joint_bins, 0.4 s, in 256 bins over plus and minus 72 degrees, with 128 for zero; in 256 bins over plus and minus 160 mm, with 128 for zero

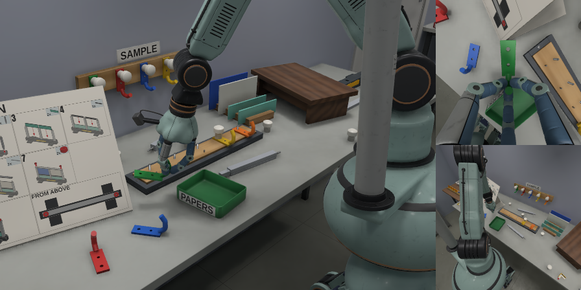R joints -40 29 120 -20 14 126, 347 308 110, 17 14 -98, 38 -92 -6, 6, tips 0 -11 146, 10 6 146, -10 6 146. Torso joints 279. Base. Camera -362 905 662, 60 -65 -47, -72 -69 4

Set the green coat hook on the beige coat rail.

137 134 110 146 154 173 4 128 128 128 128 128 128 128 128 128 128 128 128 128
